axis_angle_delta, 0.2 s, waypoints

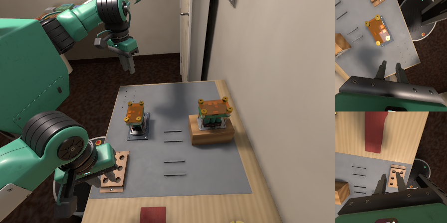R 487 -198 174, 1 0 -100, -83 -56 -1, 28. L 401 202 238, 0 -1 -100, -92 38 -1, 28. Base. Camera 707 -286 592, -21 63 -75, 97 24 -7

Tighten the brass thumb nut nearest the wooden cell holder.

right position: 0.0 -0.1 0.0
left position: -0.1 1.5 -1.0; rotation: 0.64 0.29 0.71 0.5
base: 0.0 0.0 0.1
